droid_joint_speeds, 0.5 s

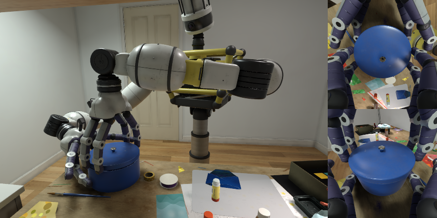R joints 43 31 -35 85 -69 75 -156, 743 -93 56, -7 94 -32, 100 8 0, 202, tips 29 -159 208, 29 164 206, -29 103 238, -29 -104 238. L joints 92 5 -82 73 -90 97 -107, 740 -59 109, 0 -2 -100, -100 -8 0, 189, tips 30 108 236, 29 -107 235, -29 -104 236, -29 104 236. Torso joints 506. Camera 1173 451 430, -82 -53 -24, -54 84 -2

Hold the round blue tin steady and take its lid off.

[0.00, 0.00, 0.00, 0.00, 0.00, 0.00, 0.00, 0.00, 0.000, 0.000, 0.000, 0.000, 0.000, 0.000, 0.000, 0.000, 0.000, 0.000, 0.000, 0.000, 0.03, 0.00, 0.02, -0.01, 0.02, 0.03, 0.00, 0.14, 0.000, 0.000, 0.000, 0.000, 0.000, 0.000, 0.000, 0.000, 0.000, 0.000, 0.000, 0.000, 0.000]
